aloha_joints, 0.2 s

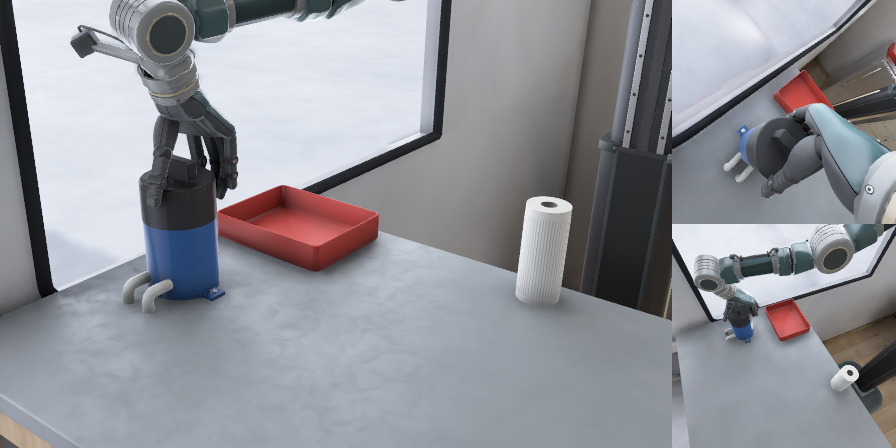R joints 51 15 6 31 -8 -105 149, 582 -373 945, 22 7 -97, -94 -24 -23, 96, tips 14 -16 121, 21 99 126, 4 94 125, -12 89 121, -27 92 108. Torso joints 904. Base. Camera 1201 313 1298, -74 -54 -40, -60 80 2
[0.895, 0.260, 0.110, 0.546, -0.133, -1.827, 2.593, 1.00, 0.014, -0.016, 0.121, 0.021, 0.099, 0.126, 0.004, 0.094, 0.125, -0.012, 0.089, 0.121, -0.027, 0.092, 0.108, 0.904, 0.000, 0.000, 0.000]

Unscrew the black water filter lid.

[0.898, 0.260, 0.109, 0.539, -0.134, -1.825, 2.593, 0.82, 0.015, 0.017, 0.127, 0.021, 0.083, 0.128, 0.004, 0.087, 0.125, -0.012, 0.091, 0.121, -0.028, 0.093, 0.108, 0.904, 0.000, 0.000, 0.000]
